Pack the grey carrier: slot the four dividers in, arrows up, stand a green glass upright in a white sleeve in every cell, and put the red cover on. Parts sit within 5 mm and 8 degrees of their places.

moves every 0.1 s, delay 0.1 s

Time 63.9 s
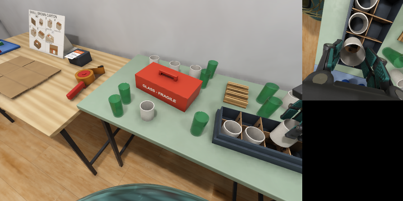C545 R606586315500600500540500592057e680542222

hold
R499499500
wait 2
R499507500
R499514500
R499521499
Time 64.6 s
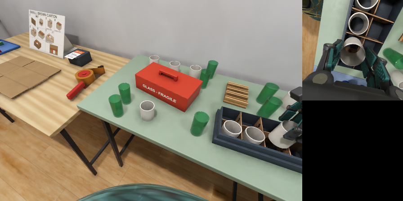C545 R606589316500600500540500592057e681543222

R499525498
R499526499
R499523500
R499513500
hold
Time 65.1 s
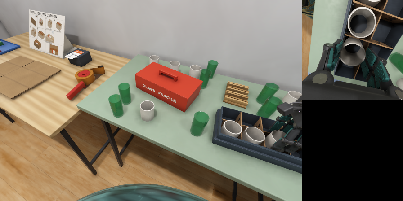C545 R605601315500600500540500592057e682546222

hold
hold
R500504500
R500509500
R500508500
